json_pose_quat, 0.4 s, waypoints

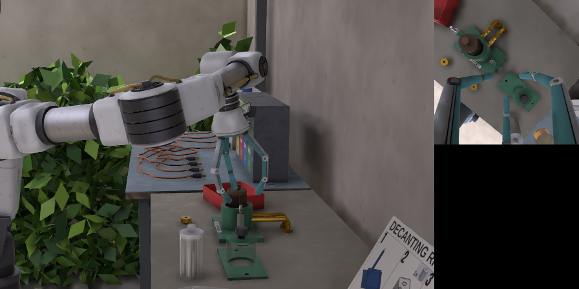R 576 -105 994, 18 10 -98, 14 -99 -8, 69, tips 0 -41 200, 35 20 199, -35 20 199. Camera 263 -1552 1377, 17 97 -18, 98 -18 0
{"arm": {"position": [0.576, -0.105, 0.994], "rotation": [0.045, -0.992, -0.064, -0.094], "gripper": 0.069, "thumb": [0.000, -0.041, 0.200], "index": [0.035, 0.020, 0.199], "middle": [-0.035, 0.020, 0.199]}}

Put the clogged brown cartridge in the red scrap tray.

{"arm": {"position": [0.596, 0.034, 0.989], "rotation": [0.108, -0.972, 0.042, -0.205], "thumb": [0.000, -0.042, 0.199], "index": [0.036, 0.021, 0.199], "middle": [-0.036, 0.021, 0.199]}}
